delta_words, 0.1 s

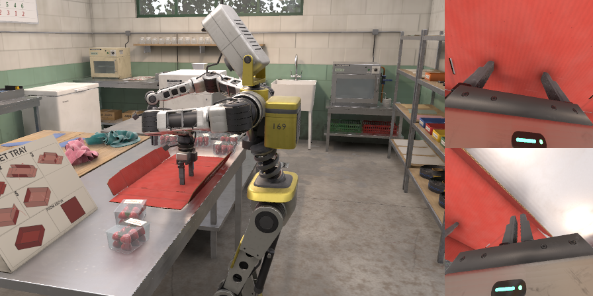R -318 476 1859, 1 100 -2, -67 2 74, 8. L -150 572 1638, 1 100 0, 26 0 97, 100. Base. Camera 586, 0 26 97, 100 0 0

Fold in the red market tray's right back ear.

R left 14 down 1 away 62 tipaway 1 cw 15 close 8 L left 4 down 15 tipaway 0 open 1 B500500500
